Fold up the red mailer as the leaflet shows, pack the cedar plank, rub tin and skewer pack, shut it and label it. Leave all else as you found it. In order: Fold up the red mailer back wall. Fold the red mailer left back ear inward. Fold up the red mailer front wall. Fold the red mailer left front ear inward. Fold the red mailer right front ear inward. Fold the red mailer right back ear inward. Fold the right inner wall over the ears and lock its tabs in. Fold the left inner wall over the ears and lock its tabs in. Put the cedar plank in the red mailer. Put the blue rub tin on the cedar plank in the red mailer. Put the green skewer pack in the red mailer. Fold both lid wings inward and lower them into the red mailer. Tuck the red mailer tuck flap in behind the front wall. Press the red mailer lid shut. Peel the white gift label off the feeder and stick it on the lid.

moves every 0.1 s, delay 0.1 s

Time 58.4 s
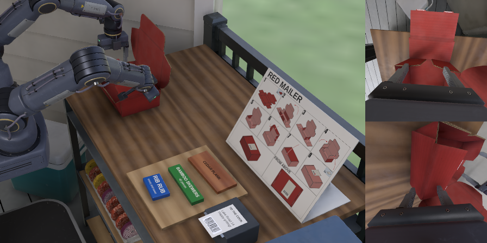C539 R469777642502571570439446557056e439689545 L433777688496600498589505546091e387682640

L498506500500500500500
L499506500500500499496
L500506500500500498500
L501506501501500498496
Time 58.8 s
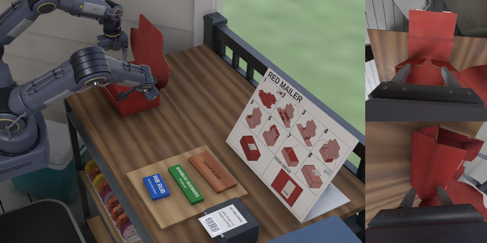C539 R469777642502571570438446557056e439689545 L433778688497600498589504546082e387682640

L501506501501500498500
L501506501501500498500
hold
hold
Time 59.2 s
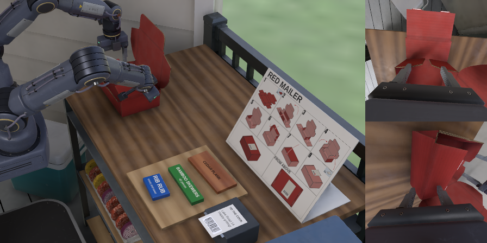C539 R469777642502571570439446557056e439689545 L434778689500600500589500546077e387682640

L499506500500500500494
hold
L498505499499500500494
L497506499
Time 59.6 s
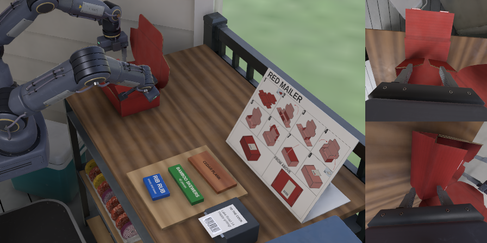C539 R470777642502572570439446557056e439689545 L434779689501600500589499546065e387682640

L497505499
L497505499500500501500
hold
hold
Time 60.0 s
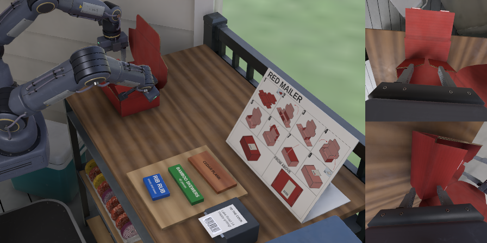C539 R470777642502572570439446557056e439689545 L434779689500600500589499546064e387682639

L497505499
L496505499500500500497
hold
L495505498
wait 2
L497505499
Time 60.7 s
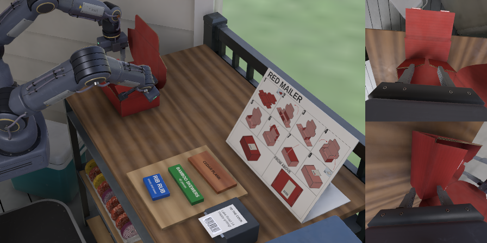C539 R470777642502572570439446557056e438688545 L434779689500600500589499546061e387682639

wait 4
L496505499
L496505499499500500497
L495505498e500499504
hold
hold
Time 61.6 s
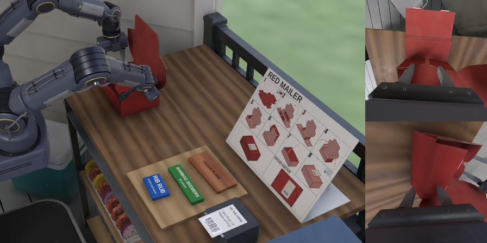C539 R470777642502572570439446557056e438688545 L434779688500600500589500546057e386681640

hold
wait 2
R497502502494503496497
R494504504488507493494
R492504506486508491500 L496504500500500500500
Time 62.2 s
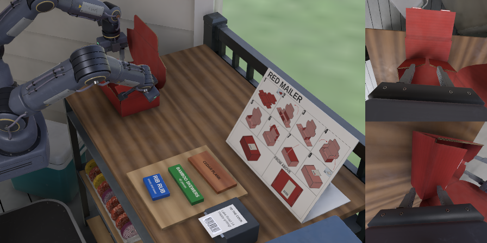C539 R469778642506575566439451562056e435683552 L434779688500600500589500546057e386681640

R493504504486509491496
R494505503486509492500 L497505499
R496506503486508491497
R498511502486508490500
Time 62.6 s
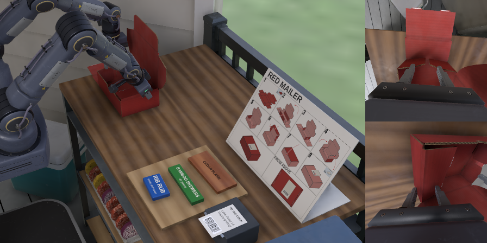C539 R467780644523585548443472577044e421671576 L434779688500600500589500546057e386681640

R501516500487509490488
R503519498489508490500 L497504499
R502521498492506490480
R505518494496505490500
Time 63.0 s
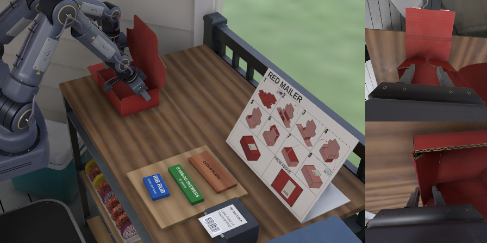C539 R468786643540587530450494586027e407672600 L433779688500600500589500546057e386681640

R504515494499503492490
R503513496500501496494
hold
hold
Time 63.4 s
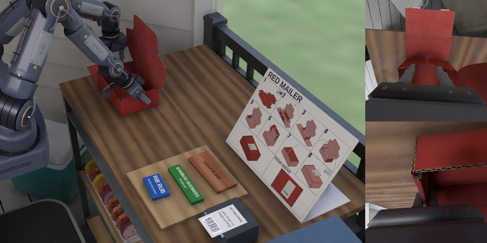C539 R470789642550582527452500588011e403674607 L433779688500600500589500546058e386681640

R500507498
R500511498
R500516498
R499518498
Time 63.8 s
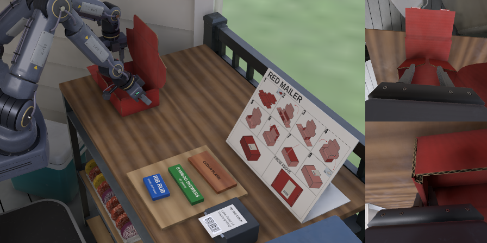C539 R470791642550582527452500588010e404676608 L433779688500600500589500546058e386681640

R499519498
R499518498
hold
R500514498
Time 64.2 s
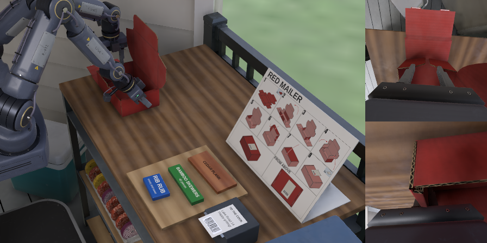C539 R470793642549583526453500588010e405677609 L433779688500600500589500546057e386681640

hold
hold
L498498500
L496493504500500500491
L491491519
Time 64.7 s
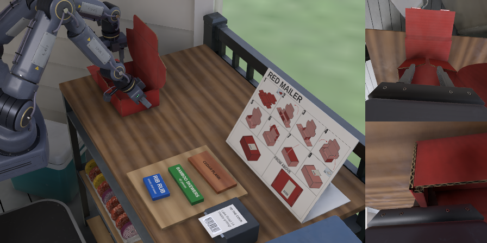C539 R470793642548584526453500588010e406677608 L433779689500600500589500546058e386681640

L487496532500499500488
L489513527
L496526512
L507522488
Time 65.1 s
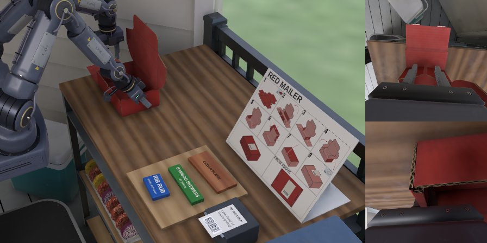C539 R470793642548584526453500588010e406677608 L429781699500600499588500547046e388682647

L516511470501500500504
L521502461
L521500461500500500524
L515500472
